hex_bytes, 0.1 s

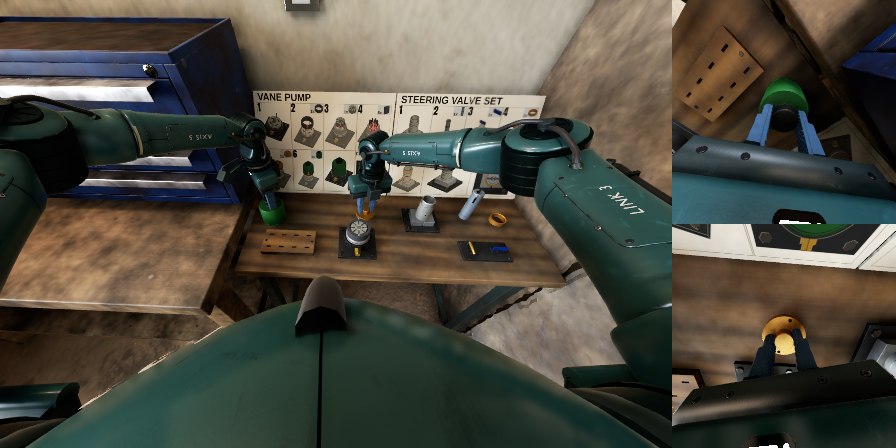R 92 501 470, 0 100 0, 97 0 25, 25. L -189 453 455, 0 100 0, -54 0 84, 33. Base. Head -3 51. Camera 529, 0 78 63, 100 0 0

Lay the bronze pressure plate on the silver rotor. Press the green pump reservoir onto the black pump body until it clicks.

7957CB7207FE7F97B4DAE7C27B272C800800800C8F800800800800800
